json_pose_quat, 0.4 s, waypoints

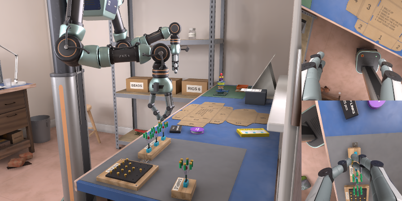R 350 -321 106, -1 0 -100, 92 -39 -1, 0, tips 0 -8 145, 12 6 146, -12 8 147. L 420 313 209, 0 0 -100, 0 -100 0, 126, tips 0 75 145, 12 -74 147, -12 -74 147. Base. Camera 383 -1301 389, -7 97 -22, 100 6 -3
{"right": {"position": [0.350, -0.321, 0.106], "rotation": [0.002, -0.833, -0.554, 0.002], "gripper": 0.000, "thumb": [0.000, -0.008, 0.145], "index": [0.012, 0.006, 0.146], "middle": [-0.012, 0.008, 0.147]}, "left": {"position": [0.420, 0.313, 0.209], "rotation": [0.000, 1.000, 0.000, -0.001], "gripper": 0.126, "thumb": [0.000, 0.075, 0.145], "index": [0.012, -0.074, 0.147], "middle": [-0.012, -0.074, 0.147]}, "base": [0.000, 0.000, 0.000]}

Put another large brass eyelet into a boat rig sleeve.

{"right": {"position": [0.350, -0.320, 0.104], "thumb": [0.000, -0.006, 0.145], "middle": [-0.012, 0.005, 0.145]}}
